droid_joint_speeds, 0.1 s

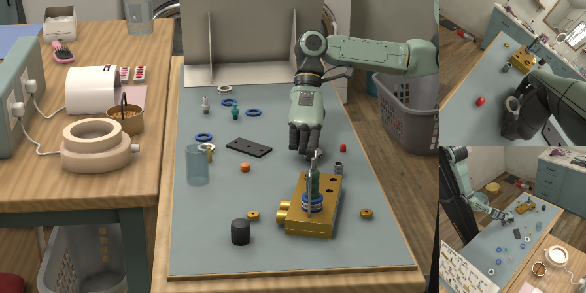R joints 19 -13 112 36 -91 -75, 399 23 12, 0 0 -100, 50 87 0, 24, tips 22 25 129, 23 84 131, 8 52 89, -13 49 80. Torso joints 793. Base. Camera 1059 1447 808, -26 -86 -44, -95 31 -3

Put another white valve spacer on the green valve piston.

[0.00, 0.00, 0.00, 0.00, 0.00, 0.00, 0.94, 0.004, 0.022, -0.007, 0.011, -0.020, 0.001, 0.000, 0.000, -0.020, 0.000, 0.000, -0.010, 0.000, 0.000, 0.000, 0.00]
